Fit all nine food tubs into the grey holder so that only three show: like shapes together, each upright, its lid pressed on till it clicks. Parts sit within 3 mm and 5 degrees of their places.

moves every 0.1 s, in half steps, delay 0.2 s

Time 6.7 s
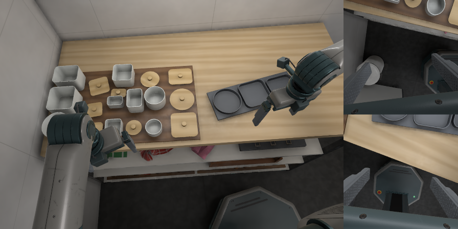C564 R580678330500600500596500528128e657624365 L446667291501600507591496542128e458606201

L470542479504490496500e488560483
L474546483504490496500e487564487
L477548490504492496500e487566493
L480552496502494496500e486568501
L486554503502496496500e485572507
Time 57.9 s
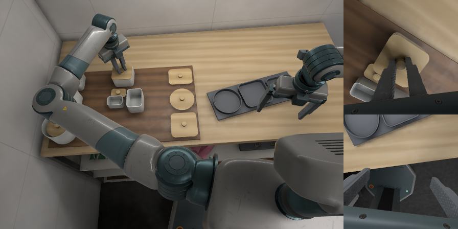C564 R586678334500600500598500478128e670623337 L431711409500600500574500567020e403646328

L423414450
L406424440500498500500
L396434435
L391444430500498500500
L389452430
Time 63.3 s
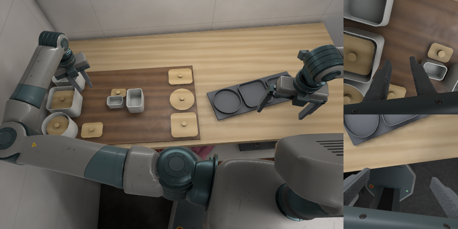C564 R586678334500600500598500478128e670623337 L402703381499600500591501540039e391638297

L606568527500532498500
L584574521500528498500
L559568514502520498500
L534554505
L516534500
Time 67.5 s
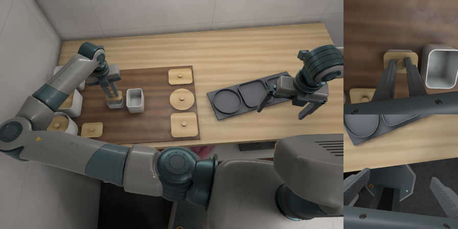C564 R586678334500600500598500478128e670624337 L425713375500600500598500521020e391639297

L501514494
L502514496
L502512498
L502514498
L500518498
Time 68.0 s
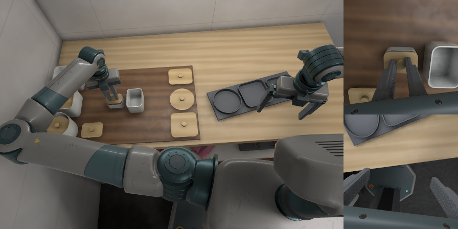C564 R586678334500600500598500478128e670624337 L425717374500600500598500522020e391639296

L500520498
L500522498
L502526498
L502530498
L500530498
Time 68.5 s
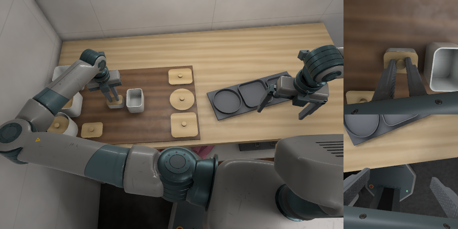C564 R586678333500600500598500478128e670624337 L425719374500600501598500522020e391639296

hold
hold
hold
L500514496
L500504496
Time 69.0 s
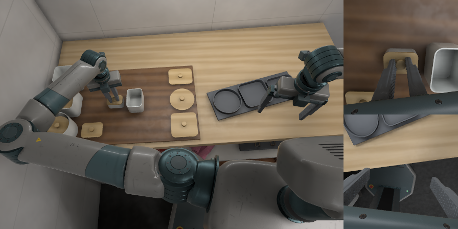C564 R587678333500600500598500478128e670624337 L425720374500600500598500522021e391639297

L500494496
L500482496
L502458496
L502434496
L504418496500502500500
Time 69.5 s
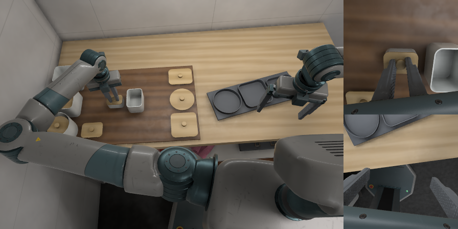C564 R586678334500600500598500478128e670624337 L424718374500600500598500521020e391639296

L504418496500506500500
L508432499500516500500
L510450497500526500500
L514466497500536500500
L518474498500542500500
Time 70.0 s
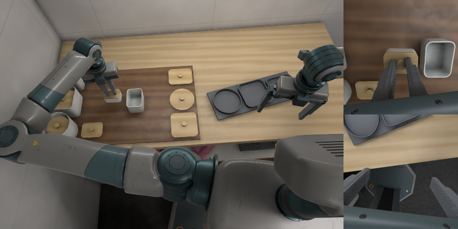C564 R586678334500600500598500478128e670624337 L425704374500600500599500515020e391638296

L522478498500546500500
L524480496500548500500
L526482497500548500500
L528484497500548500500
L530488497500548500500
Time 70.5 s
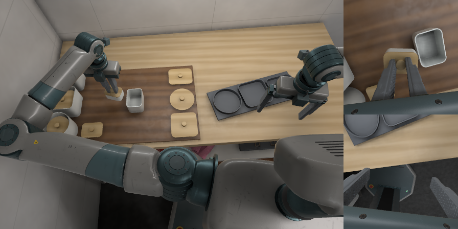C564 R586678334500600500598500478128e670624337 L429700374500600500599500483020e391638298

L531490495500550500500
L533492495500550500500
L535492496500548500500
L534494498500548500500
L532496497500548500500
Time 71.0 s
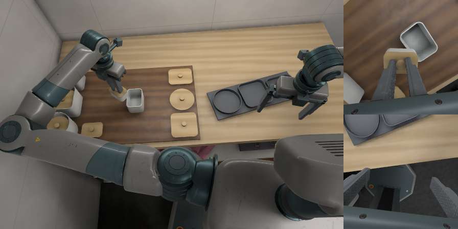C564 R586678334500600500598500478128e670624337 L435698374500600500587500450020e392639301

L532498497500548500500
L532498497500548500500
L532500497500548500500
L530500497500548500500
L528500497500548500500
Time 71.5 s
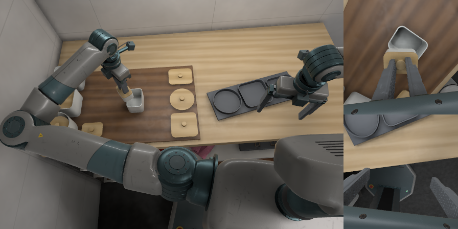C564 R586678334500600500598500478128e670624337 L442698374500600500565500424020e393640305

L524500496502546500500
L521502496502540500500
L516502498500532500500
L512500497500526500500
L510500497500522500500
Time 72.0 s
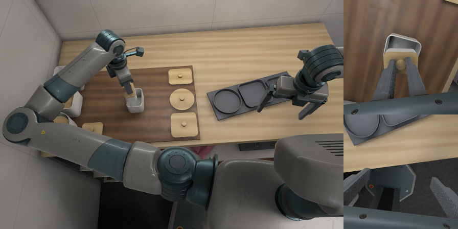C564 R586678334500600500598500478128e670624337 L446699373500600500540500408020e394641307

L508500497500520500500
L508502497500520500500
L508502497500518500500e501496506
L508502497500514500500
L506502497
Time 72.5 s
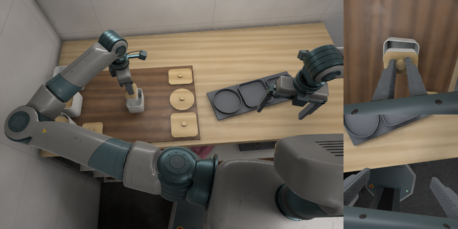C564 R586678334500600500598500478128e670624337 L448699373500600500525500403020e394641308

hold
hold
hold
L502508498502502500504
L502524500
L502552500
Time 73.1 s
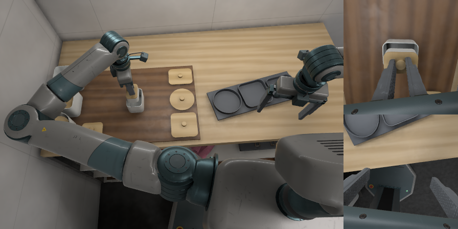C564 R586678334500600500598500478128e670623337 L449700373500600500522500402020e394640308

L500574498500500500500
L500582498
L500574496
L502554498
L502534496
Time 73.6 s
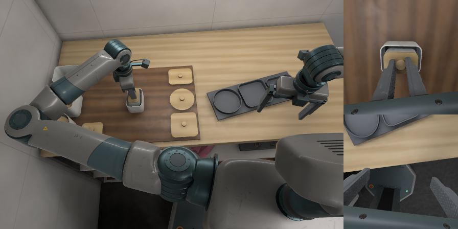C564 R586678334500600500598500478128e670623337 L448712374500600500521500402021e394642308

L502516498
hold
hold
hold
L502498498500500500510
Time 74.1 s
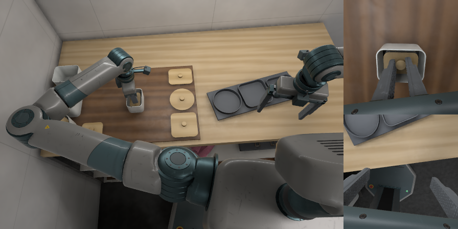C564 R586678334500600500598500478128e670623337 L449719373500600500521500402021e394643308

hold
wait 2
L500494498
L500486498
L500472498
L502452496
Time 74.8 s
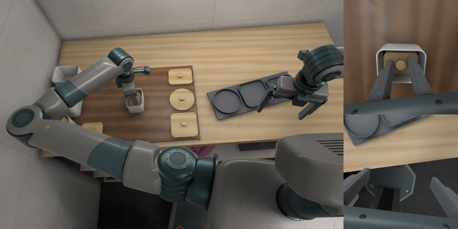C564 R586678334500600500598500478128e670623337 L449718374500600500521500402031e394643308

L499438494
L487440487
L468454475500498500500
L442474458
L420492441500496500508
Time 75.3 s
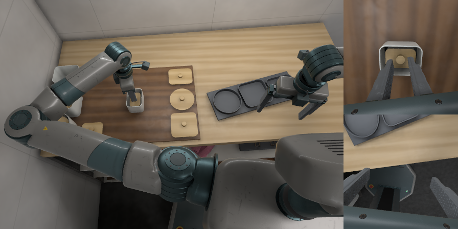C564 R586678334500600500598500478128e670623337 L448709373500600500521500402031e393640305

L403510428500496500500
L394520421500496500500e484458382
L390530418500496500500e490456380
L388534418500494500500e497460389
L388540418e503460398
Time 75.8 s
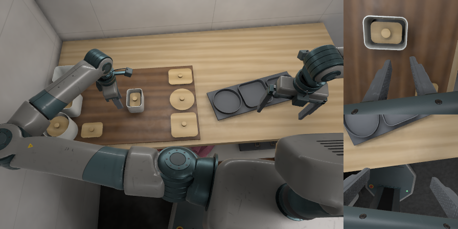C564 R586678334500600500598500478128e670623337 L430710361501600500524500403039e389631283

L392542420500494502500
L401542427
L416540437500496502500
L436534453
L459526468
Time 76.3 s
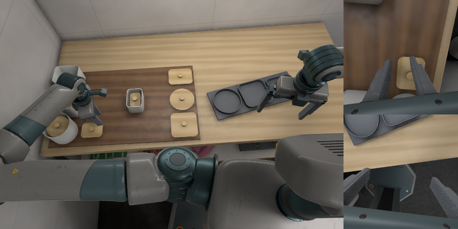C564 R586678334500600500598500478128e670623337 L408718345501600500527500404039e390624265

L480516484
hold
L498500496
hold
hold
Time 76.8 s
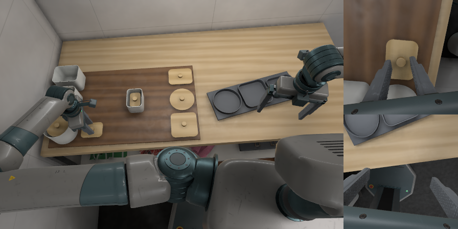C564 R586678334500600500598500478128e670623337 L401723340500600500528500404039e391623262

L500506498
L500512498
L502518498
L502516498
L502510498
hold
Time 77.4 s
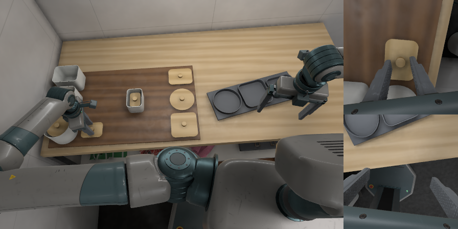C564 R586678334500600500598500478128e670623337 L401725340500600500528500404039e391623263

hold
L502498498500500500462
hold
hold
hold
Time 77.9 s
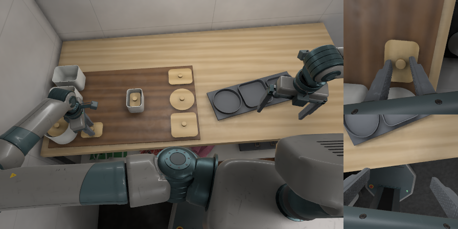C564 R586678334500600500598500478128e670623337 L401726340500600500528500404020e391623264

L502496498
L500486498
L502474498502498500500
L506460501502492500500e501500486
L514452505500484500500
L521452512500472500500
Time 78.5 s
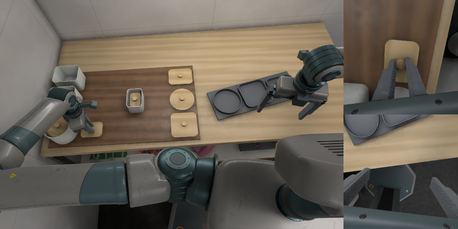C564 R586678334500600500598500478128e670623337 L401724340500600500529500404020e391623262

L526456517500462500500
L534462522500456500500
L540464526500452500500
L545468533500450500500
L551470535500450500500
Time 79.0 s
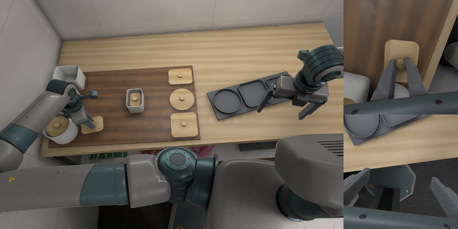C564 R586678334500600500598500478128e670623337 L405716344500600500549500413020e391623264

L554472538500450500500
L558474540500450500500e494524554
L560476542500450500500e494526556
L562478545500450498500e496528560
L564480545500450498500e497530564
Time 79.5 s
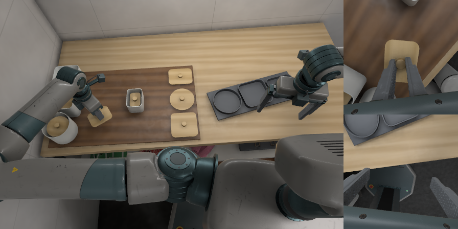C564 R586678334500600500598500478128e670623337 L416710352500600500576500435020e390626273

L564480545500450500500
L564482545500450500500
L562486543500450500500
L560488542500448500500
L556490540500448500500
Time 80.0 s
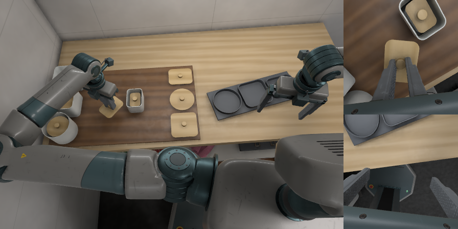C564 R586678334500600500598500478128e670623337 L428707361500600500594500466020e390632287

L554492538500450500500
L551494533500450500500
L545496531502452500500
L540498526502454500500
L532498519502460500500
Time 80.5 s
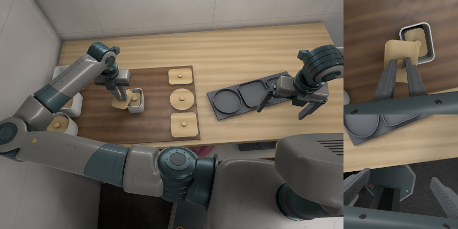C564 R586678334500600500598500478128e670623337 L439705369500600500600500501020e392637300

L525500515500468500500
L519502510500476500500
L515504508500484500500
L510502505500490500500
hold
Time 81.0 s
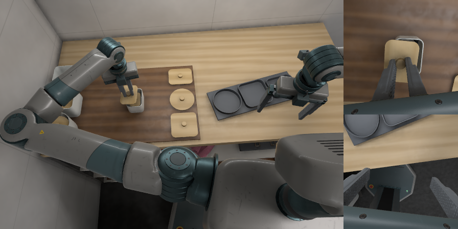C564 R586678334500600500598500478128e670623337 L445706373500600500597500525020e393640306

hold
L502498498
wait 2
L511500495
L519502492
L521506492
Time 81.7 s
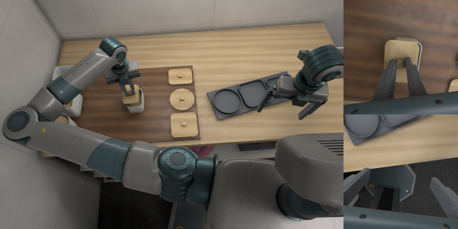C564 R586678334500600500598500478128e670623337 L446707374500600500596500528020e394641307

L517510494
L510514497
L504514496
L502512498
L502512498
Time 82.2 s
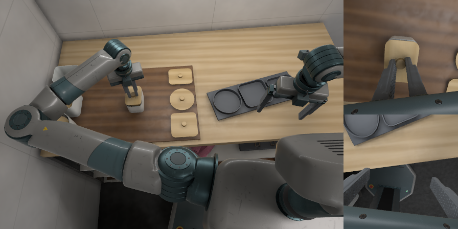C564 R586678334500600500598500478128e670623337 L448709373500600500596500528020e394642308

L502514498
L502518498
L500522498
L500524498
L500528498
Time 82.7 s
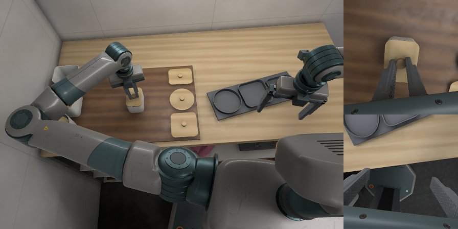C564 R586678334500600500598500478128e670623337 L449712373500600500596500528020e394642308

L500532498
hold
hold
hold
L500516498
